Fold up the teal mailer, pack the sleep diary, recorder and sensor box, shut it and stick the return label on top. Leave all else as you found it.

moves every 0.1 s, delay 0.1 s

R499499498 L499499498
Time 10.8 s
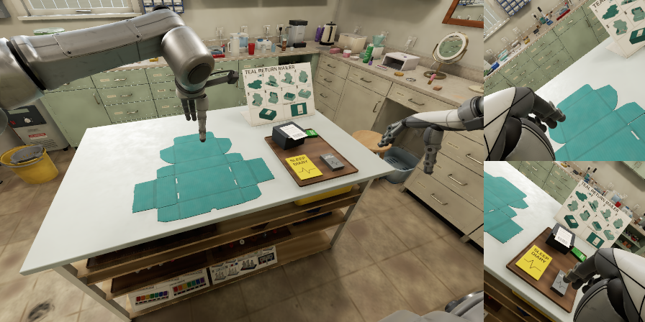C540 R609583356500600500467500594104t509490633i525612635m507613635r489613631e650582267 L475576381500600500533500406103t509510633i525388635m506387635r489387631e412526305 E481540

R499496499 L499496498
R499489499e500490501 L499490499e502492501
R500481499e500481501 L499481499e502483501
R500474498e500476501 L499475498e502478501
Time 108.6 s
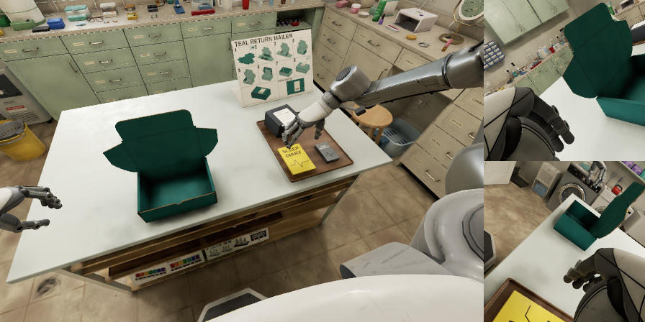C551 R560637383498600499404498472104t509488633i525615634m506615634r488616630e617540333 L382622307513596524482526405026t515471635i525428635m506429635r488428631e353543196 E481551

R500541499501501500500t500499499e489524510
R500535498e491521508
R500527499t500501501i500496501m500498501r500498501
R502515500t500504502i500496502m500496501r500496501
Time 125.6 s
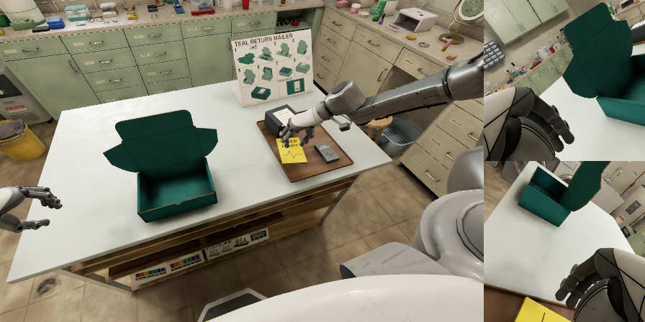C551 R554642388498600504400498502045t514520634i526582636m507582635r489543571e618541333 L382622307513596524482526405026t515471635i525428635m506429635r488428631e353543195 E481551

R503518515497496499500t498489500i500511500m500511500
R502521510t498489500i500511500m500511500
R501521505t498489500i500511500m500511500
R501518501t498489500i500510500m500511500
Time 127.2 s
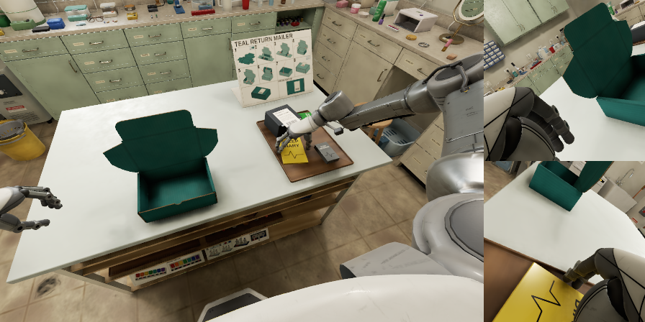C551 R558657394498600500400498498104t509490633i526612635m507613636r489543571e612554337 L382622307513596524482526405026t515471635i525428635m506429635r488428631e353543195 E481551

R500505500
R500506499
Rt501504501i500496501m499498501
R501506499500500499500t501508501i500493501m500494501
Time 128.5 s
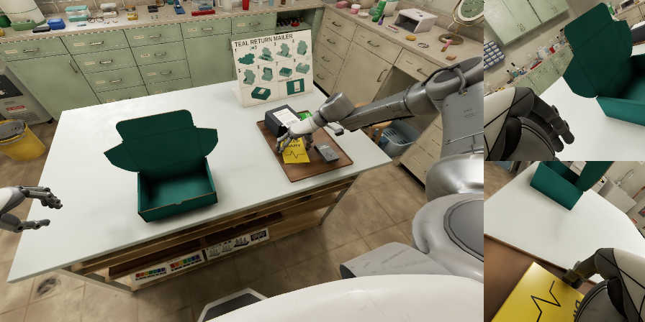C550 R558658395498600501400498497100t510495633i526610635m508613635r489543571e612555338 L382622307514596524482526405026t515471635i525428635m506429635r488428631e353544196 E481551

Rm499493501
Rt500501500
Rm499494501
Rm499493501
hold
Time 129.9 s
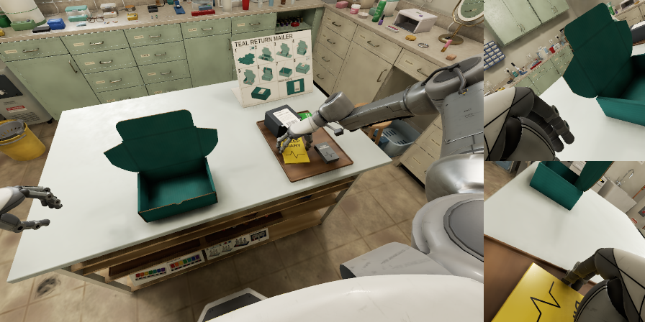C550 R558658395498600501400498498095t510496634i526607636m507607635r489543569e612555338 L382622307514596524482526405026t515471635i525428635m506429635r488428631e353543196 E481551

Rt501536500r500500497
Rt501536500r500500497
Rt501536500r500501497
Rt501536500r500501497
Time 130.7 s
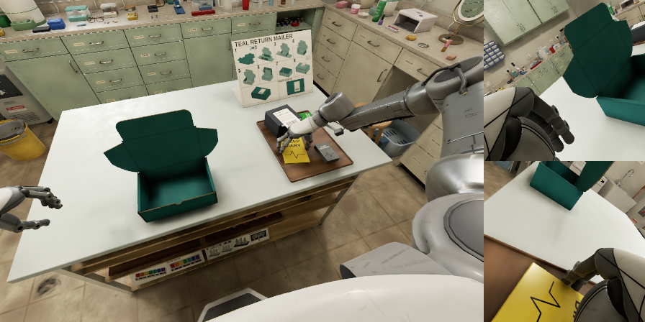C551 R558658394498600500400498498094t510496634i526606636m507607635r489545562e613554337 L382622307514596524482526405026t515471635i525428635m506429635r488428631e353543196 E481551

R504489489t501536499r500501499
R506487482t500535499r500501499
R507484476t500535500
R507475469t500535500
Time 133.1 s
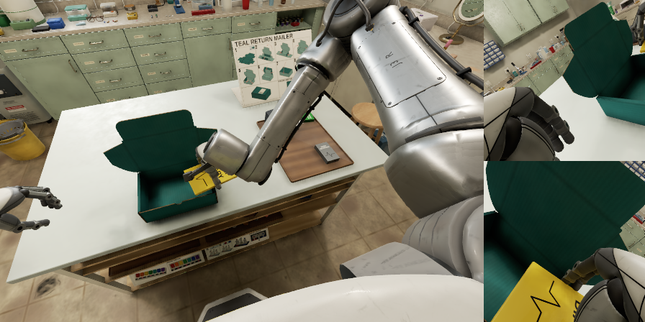C551 R473631344500600501461499592094t510497634i526606636m507607635r489546560e546532353 L383622307514596524482526405026t515471635i525428635m506429635r488428631e353543195 E481551

R445506490501512501500t499535500e436514489
R454505491501507500500t499535500
R466503494t499535500
R482501497500500501500t499535500
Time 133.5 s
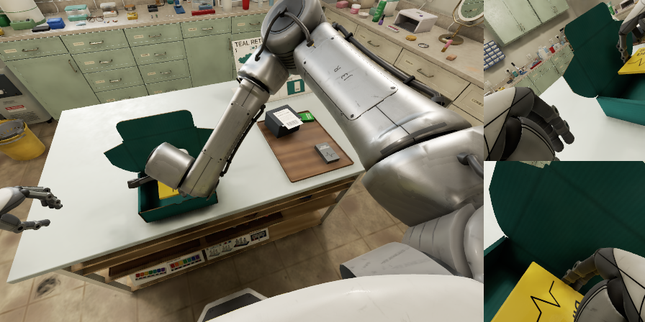C551 R453634340500600502475498597094t510497634i526606636m507607635r489546560e525537349 L383623307514596524482526405026t515471635i525428635m506429635r488428631e354543196 E481551

R495499499t499535499
Rt499535499
R501499499t499535499
R501501500t499535500i498483502
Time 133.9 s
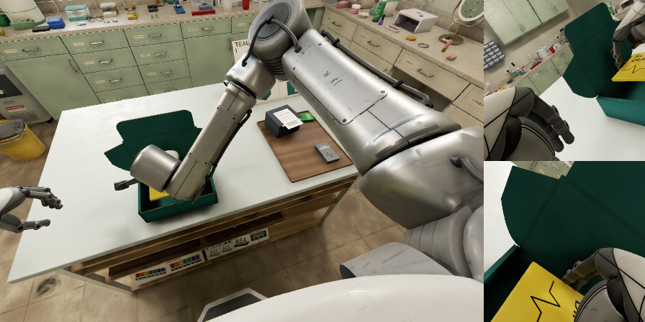C551 R449635340499600502475498597094t510497634i526606636m507607635r489546560e524538349 L383622307513596524482526405026t515471635i525428635m506429635r488428631e353543195 E481551

R501510506t499535500
R503521512t499535500
R503529509t499535500i499484502e498521500
R502532504t499535500
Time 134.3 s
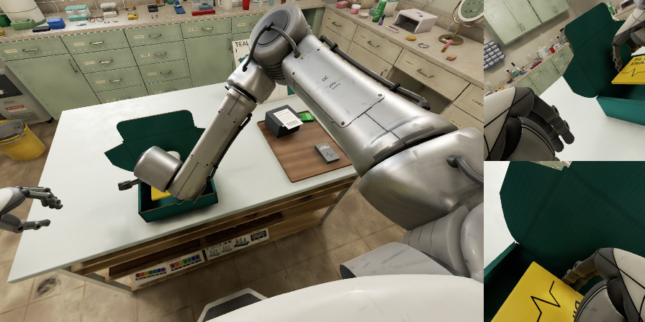C551 R450641343500600502475498597094t510496634i526606636m507607635r489546560e525544350 L383622307514596524482526405026t515471635i525428635m506429635r488428631e354543196 E481551

R501532499t499535500
R501530499t499535499
R502526499t499535499e496522497
R502520500t499526501i499488502m500488500e496515497
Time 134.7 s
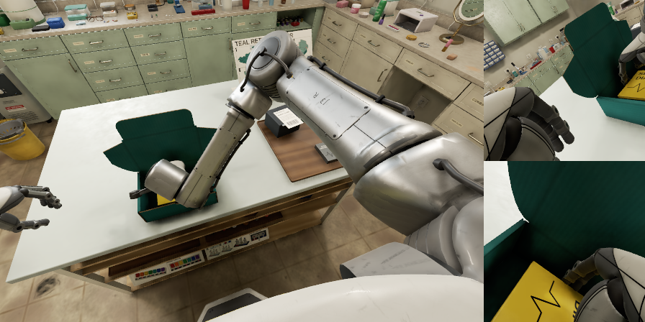C551 R450654344500600501475499597094t510497634i526606636m507607635r489546560e523554349 L383622307514596524482526405026t515471635i525428635m506429635r488428631e354542195 E481551

R501510499t499509501i500496501m500496500
R501503499t500499500i500501500m500500501
Rm500501500
Rt500499500
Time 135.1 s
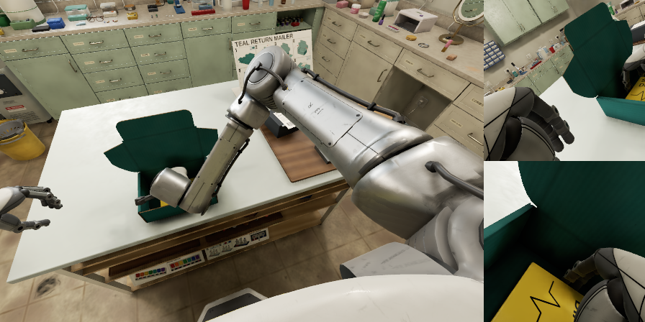C551 R450658344499600502475498597098t509494633i526608636m508608635r489546560e522556348 L383622307514596524482526405026t515471635i525428635m506429635r488428631e353543195 E481551

Ri500501500m500501500
Rt500500501i500502500m500503500
Rt500497500m500504500
hold
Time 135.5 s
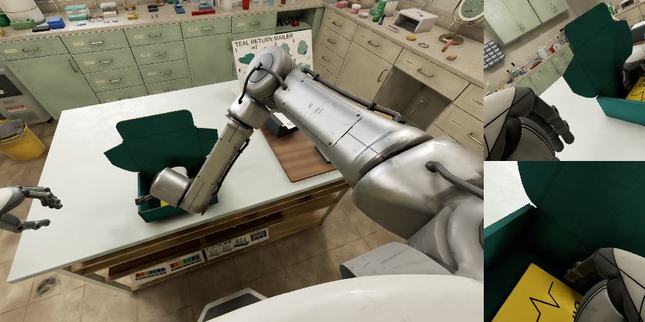C551 R450658344499600502475498597101t509493634i526610636m508611635r489546560e522556348 L383622307514596524482526405026t515471635i525428635m506429635r488428631e353543196 E481551

hold
Ri500502499r500498505
Rt500499500m499500500r500497507
Ri499503499r500498508
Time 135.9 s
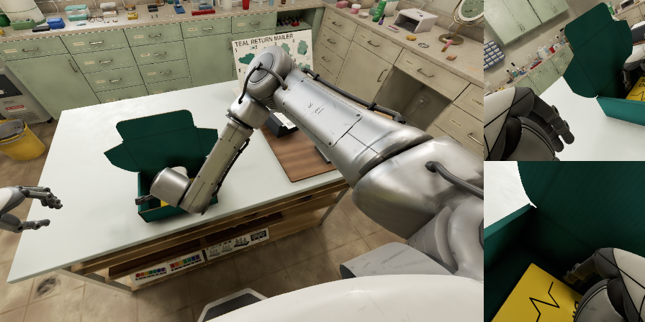C551 R450658344499600502475498597104t509490633i526608636m507613635r489544564e522556348 L383622307514596524482526405026t515471635i525428635m506429635r488428631e353543195 E481551

Ri499505499
hold
Rr500500502
hold
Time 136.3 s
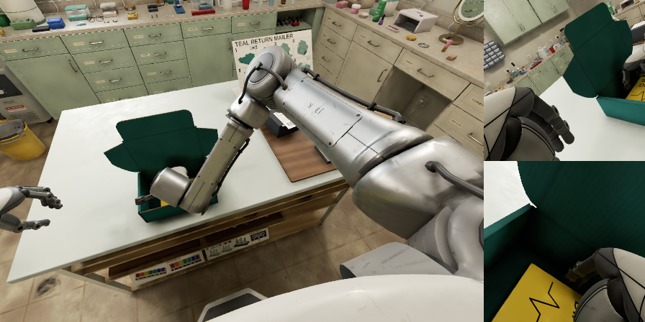C551 R450658344499600502475498597104t509490633i525612635m507613635r489543570e522556348 L383622307514596524482526405026t515471635i525428635m506429635r488428631e353543195 E481551

Rr500500502
hold
R502499500
hold
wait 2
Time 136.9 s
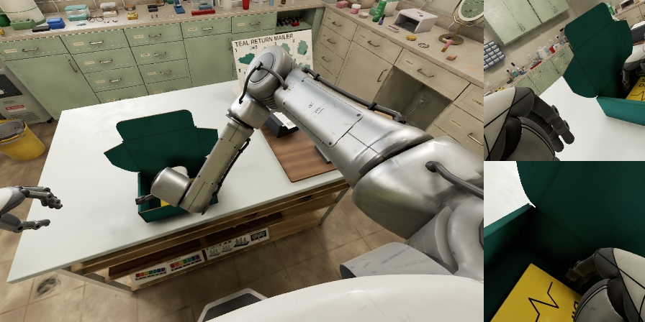C551 R450658344499600502475498597104t509490633i525613635m507613635r489543571e523556348 L383622307514596524482526405026t515471635i525428635m506429635r488428631e353543195 E481551

R501472499
R502445497e505457505
R504433489e504447502
R511440483500499499500t500503501i500496501m500498501e508452501
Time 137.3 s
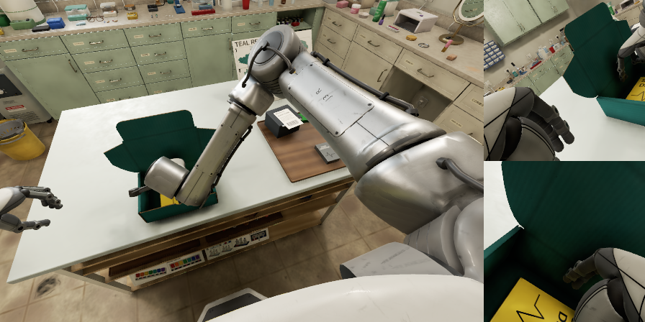C551 R450641342499600502475498597104t509490633i525613635m507613635r489544571e525543349 L383623307514596524482526405026t515471635i525428635m506429635r488428631e353544195 E481551

R532459493500492499500t501507501i500492501m500494501e533465507
R553478508500484500500t502510500i500490500m500491500e562477512
R566489517500480500500t501509500i500496500m500489500e581482512
R569491518499480500500t500502500i500496500m500496500e588484505
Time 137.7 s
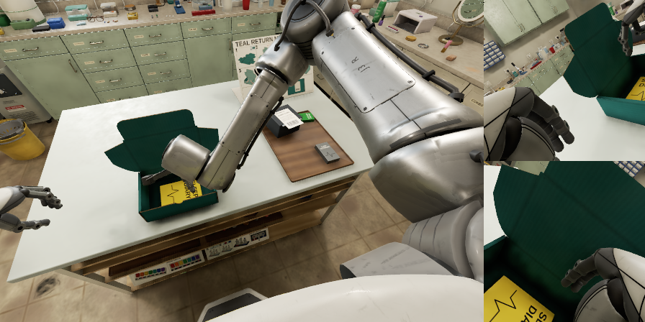C551 R468629344498600503457497590087t510500634i525603635m507603635r489544571e547530353 L383622307514596524482526405026t515471635i525428635m506429635r488428631e354543196 E481551

R567491517499479500500t500502500m500496500e590485496
R566491517499479500500t500506500i500496500e591486486
R566493518500479500500t500499500i501500500m500499500e590487477
R567495519500480500500t500501500i501500500m500499500e586491469
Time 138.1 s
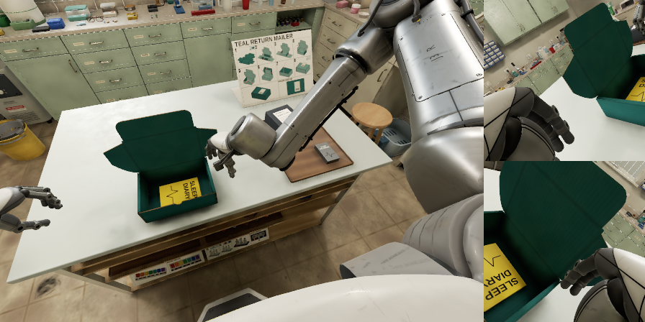C551 R495625351498600502432497574080t511504634i525600636m507600636r489544571e584525349 L382622307514596524482526405026t515471635i525428635m506429635r488428631e353543195 E481551

R567498521499479500500t500498500e580497463
R566501523499479500500i500499500e572502460
R566504524499479500500
R565505525500480500500
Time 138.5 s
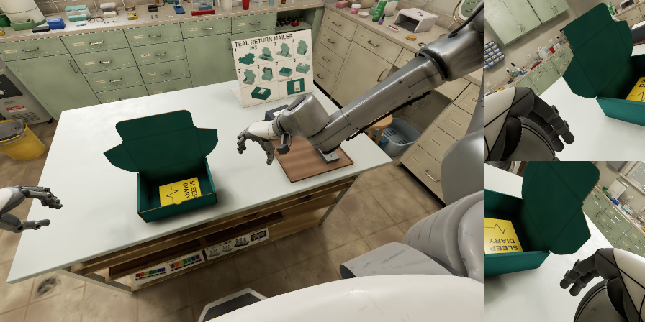C551 R522626361498600501413497550081t511502634i526600636m507599636r489544571e614524333 L382622307514596524482526405026t515471635i525428635m506429635r488428631e353544195 E481551

R563504526500480501500
R563505526500480501500
R564505526500479500500e512503489
R564506526500479499500e513515492
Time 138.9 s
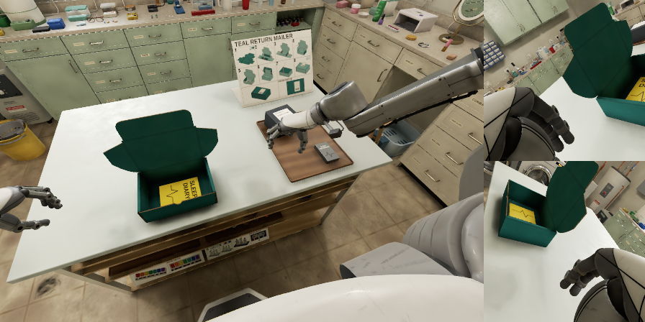C551 R547628372496600502403495522081t511502634i526600636m507599636r489544571e623522324 L382622307514596524482526405026t515471635i525428635m506429635r488428631e353543196 E481551

R565507525499480499500e511523496
R566507525499480499500e506525501
R565506525499479499500
R562506525499480499500
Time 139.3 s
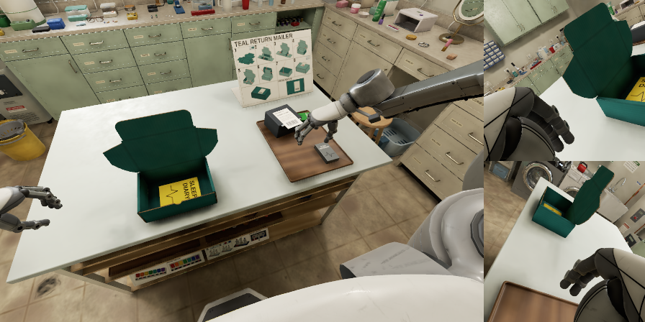C551 R574631382496600500400496492081t511502634i526599636m507599636r489544571e626531323 L382622307513596524482526405026t515471635i525428635m506429635r488428631e352543195 E481551

R551504521500483500500
R539503516500487499500
R522502509500492499500
hold
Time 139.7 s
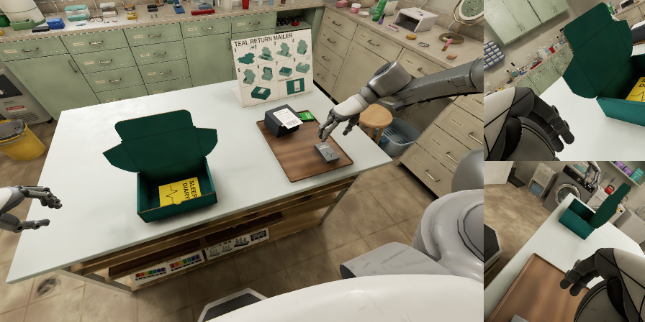C551 R591632389495600499404495473081t511502634i526599636m507599636r489544571e623538328 L382622307513596524482526405026t515471635i525428635m506429635r488428631e352543195 E481551

R500499500
hold
R500499499
hold
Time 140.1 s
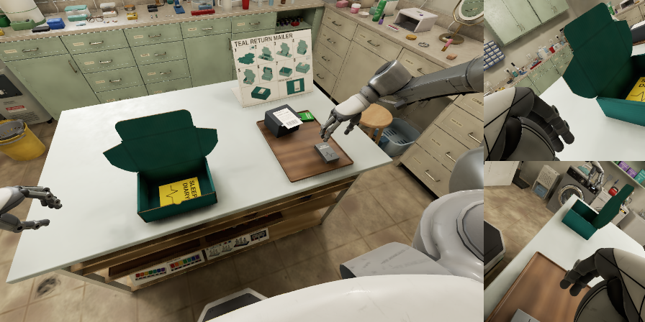C551 R591632389496600499404496473081t511502634i526599636m507599636r489544571e623538328 L382622307513596524482526405026t515471635i525428635m506429635r488428631e353543195 E481551

R500500499
hold
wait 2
R499517499
R498535500
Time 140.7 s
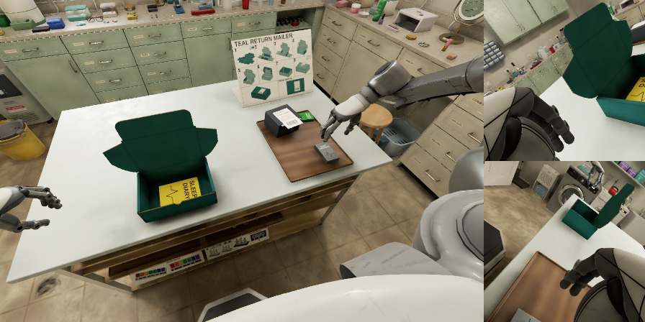C551 R591633389496600499404496473081t511502634i526599636m507599636r489543571e622540329 L382622307513596524482526405026t515471635i525428635m506429635r488428631e353543195 E481551

R498544500
R498542501
R499537499
R500529498
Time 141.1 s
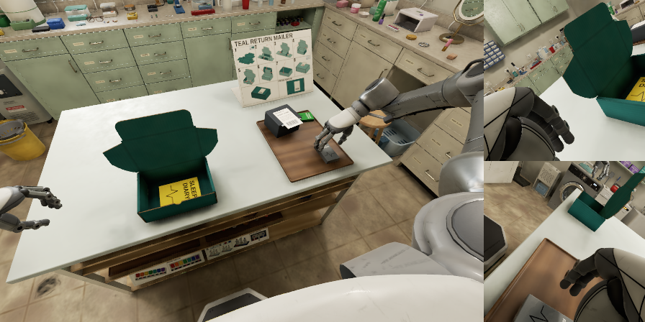C551 R590651389496600498404496473081t511502634i526599636m507599636r489544571e618552332 L382622307513596524482526405026t515471635i525428635m506429635r488428631e353543195 E481551

R500515498
R499505499
hold
Ri500499500m500498500
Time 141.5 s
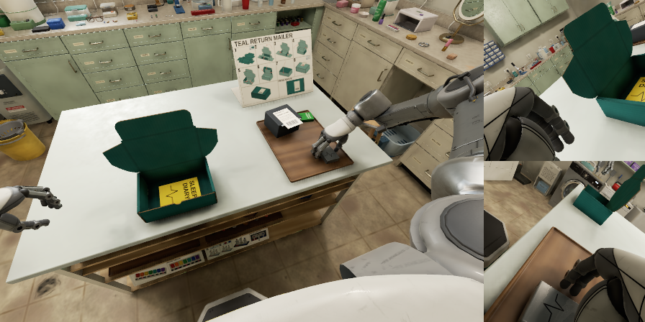C551 R590657390496600499404496473081t511502634i526599636m507599636r489544571e617556333 L382622307513596524482526405026t515471635i525428635m506429635r488428631e353543195 E481551

Rt501503500i500496500m500495500
hold
Rt501503500i500496500m500495500
Rt501504500i500496500m500495500
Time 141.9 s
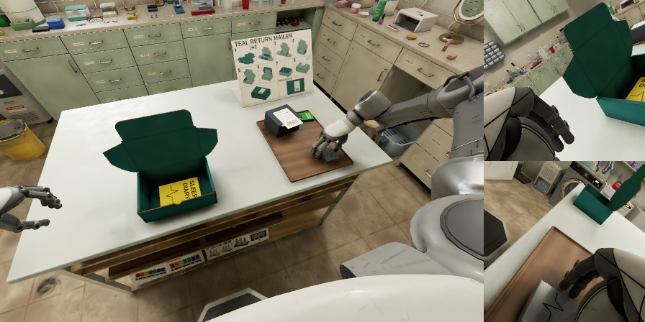C551 R590657390496600499404496473075t511504634i526596636m507595636r489544571e617556333 L382622307513596524482526405026t515471635i525428635m506429635r488428631e353543195 E481551

Ri500496500m500495500
Rt501504500i500496500m500495500
Rt501504500i500496500m500495500
Rt501504500i500495500m500495500
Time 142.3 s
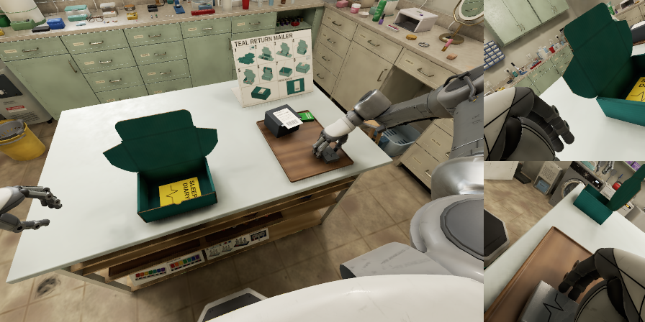C551 R590657390496600499404496473066t512508634i526591636m507589636r489544571e617556333 L382622307513596524482526405026t515471635i525428635m506429635r488428631e353543195 E481551

Rt501505500i500495500m500495500
Rt501505500i500495500m500495500
Rt501505500i500495500m500494500
Rt501505500i500495500m500499500
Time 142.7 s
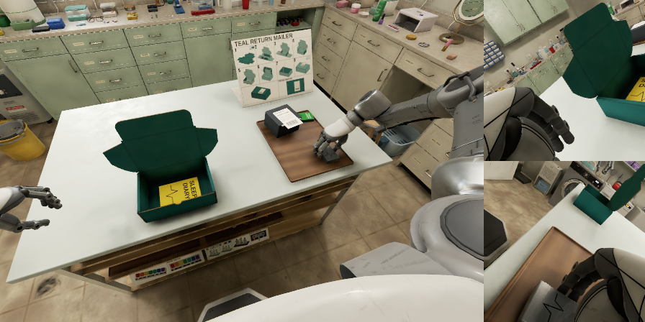C551 R590657390496600499404496473056t512512634i526585636m507583636r489544571e617556333 L382622307513596524482526405026t515471635i525428635m506429635r488428631e353543195 E481551

Rt500499500i500495500
Ri500494500
Rt500507500i499497500m500495499
Rt502522497i499493498m500490497r500500497
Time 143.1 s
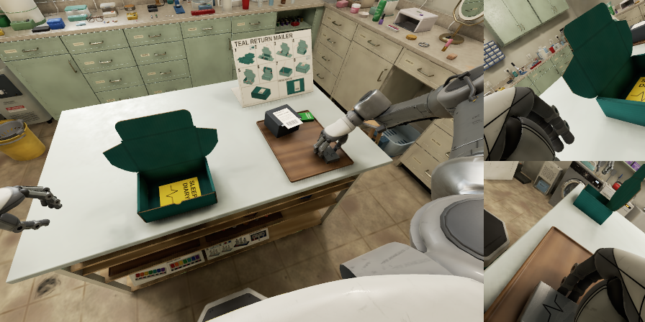C551 R590657390496600499404496473054t512511634i526580636m507583636r489544571e617556333 L382622307513596524482526405026t515471635i525428635m506429635r488428631e353543195 E481551

Rt503533494i498488497m500486496
Rt503534493i499485497m500485495r500500497
Rt503534493i498483497m499483495r500500497
Rt503534493r500500497
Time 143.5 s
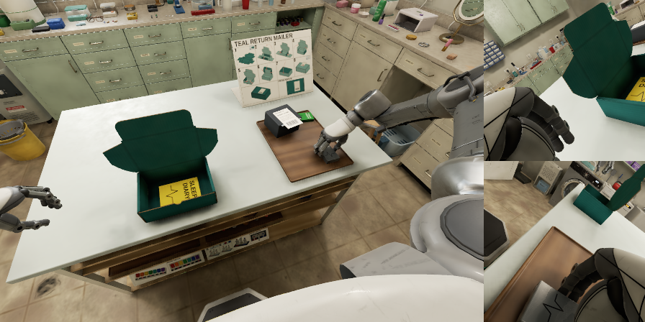C551 R590657390496600499404496473050t513514634i526580635m507581635r489544568e617556333 L382622307513596524482526405026t515471635i525428635m506429635r488428631e353543195 E481551

Rt503534492i498484496r500500497
Rt503534492r500501497
R501494499t503534492r500501497
R500470499t503534492r500501497
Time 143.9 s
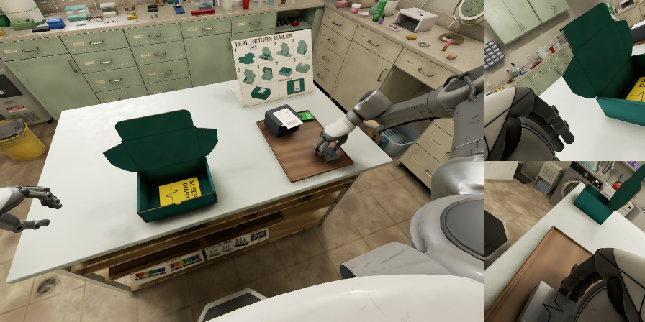C551 R590657389496600499404496473050t513514634i525580635m506581635r489544564e617555333 L382622307513596524482526405026t515471635i525428635m506429635r488428631e353543195 E481551

R499445499t503534493
R490432495500500500500t503534493r500501498
R479436489t502534493
R462455481t502534492r500502499e505465491
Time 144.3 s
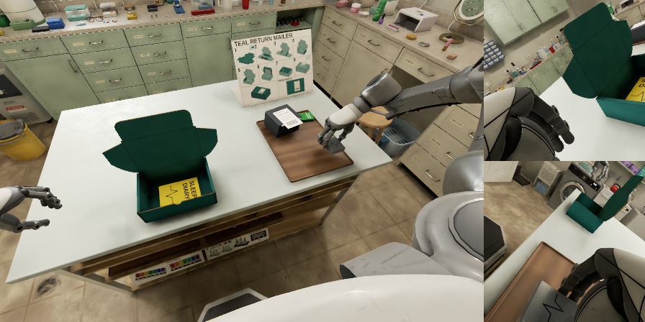C551 R588636388497600500404497473050t513514634i525580635m506581635r489545561e623538327 L382622307513596524482526405026t515471635i525428635m506429635r488428631e352543195 E481551

R447475475t502534492
R438489472t502534492
R436497471t502534492
R436500469t502534492
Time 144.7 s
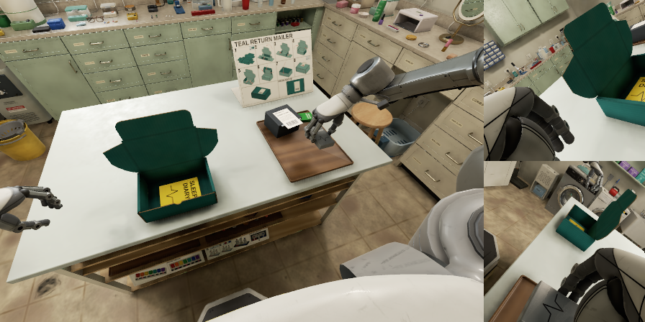C551 R566627379497600499404497473050t513514634i525580635m506581635r489547560e623530326 L382622307514596524482526405026t515471635i525428635m506429635r488428631e353543195 E481551

R435500469t502534492
R435500469500501501500t502534492e480496517
R435500470t502534492
R436500470t502534492
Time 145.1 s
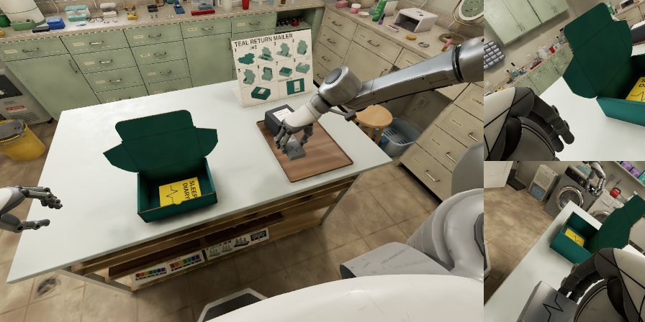C551 R539628366498600499404497474050t513514634i525580635m506581635r489547560e616528332 L382622307513596524482526405026t515471635i525428635m506429635r488428631e353543195 E481551

R436501470t502534492
R436501470t502534492
R436501470t502534492
R435502473t502534492
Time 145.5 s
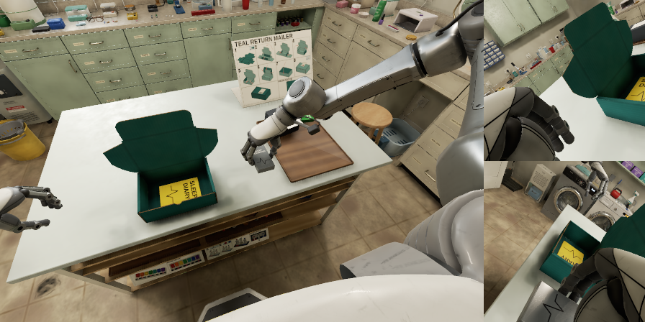C551 R513628355497600499404497474050t513514634i525580635m506581635r489547560e600528343 L382622307513596524482526405026t515471635i525428635m506429635r488428631e353543195 E481551

R433503476500500501500t502534492
R432504479t501534492
R432504482t501534492
R432505484t501534492
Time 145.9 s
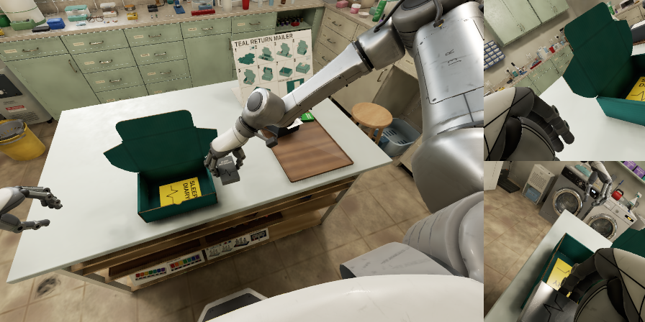C551 R485630345498600498404497474050t513514634i525580635m506581635r489547560e574528352 L382622307513596524482526405026t515471635i525428635m506429635r488428631e353543195 E481551

R432505486t501534492
R431506487t501534492
R433506487t501534492
R443505488t501534492
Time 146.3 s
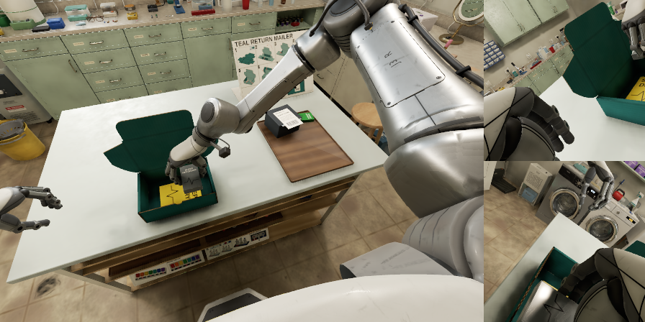C551 R457633340498600498404497474050t513514634i525580635m506581635r489547560e546531353 L383622307513596524482526405026t515471635i525428635m506429635r488428631e353543195 E481551

R456503490501501502500t501534492
R476500494t501534492
R492499498t501534492
Rt501534492
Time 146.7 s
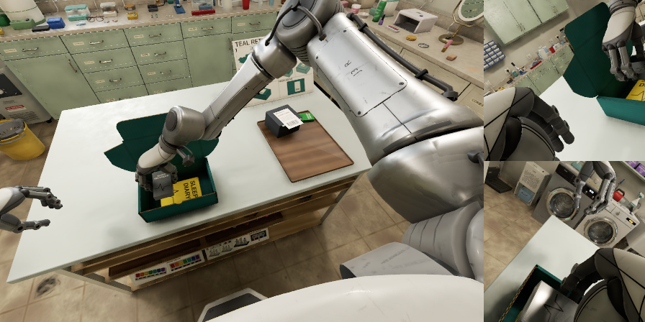C551 R442635337497600499403497474050t513514634i525580635m506581635r489547560e536533352 L383622307514596524482526405026t515471635i525428635m506429635r488428631e354543195 E481551

Rt501534492
R501501500t501534492
R499513505t501534492
R498527510t501534492
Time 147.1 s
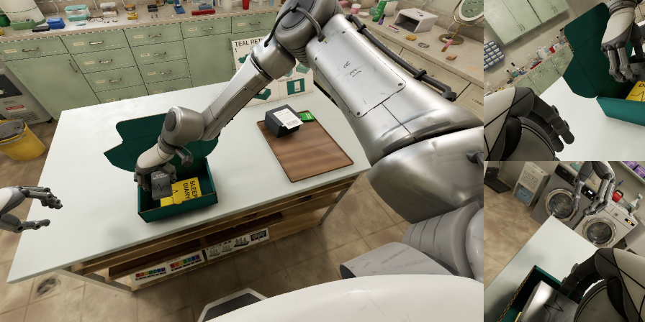C551 R441636337496600499403496474050t513514634i525580635m506581635r489547560e536536352 L383622307514596524482526405026t515471635i525428635m506429635r488428631e353543195 E481551

R500536508t500534492
R501538504t500534492
R501533500t500534492
R501526498t500526496i499488498m500487497
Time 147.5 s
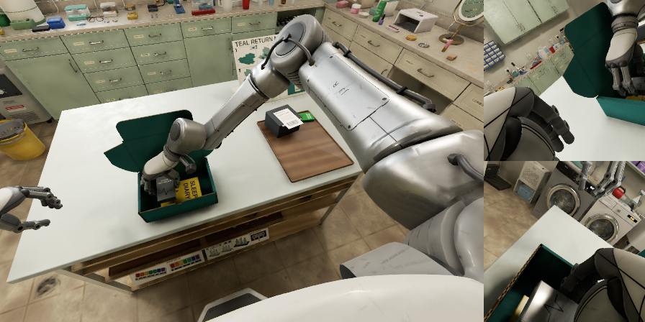C551 R440651340496600498403496474050t513514634i525580635m506581635r489547560e535550352 L383622306514596524482526405026t515471635i525428635m506429635r488428631e353543195 E481551

R501514498t500509499i500496499m500496499
Rt500499500i500501500m499500500
Rm500501500
Ri500501500
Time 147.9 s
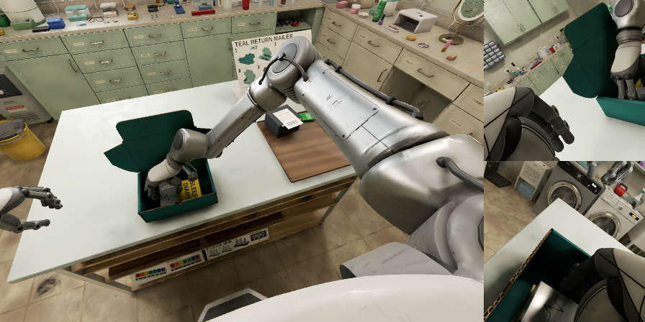C551 R440656340496600499403496474053t512513634i526581635m506582636r489547560e534553352 L383622307514596524482526405026t515471635i525428635m506429635r488428631e353543196 E481551

Rt500499500i500501500m500501500
Rt500497500i500503500m500503500
Rt499495500i500508500m500508500r500499503
Rt499492500i500510500m500510500r500497506
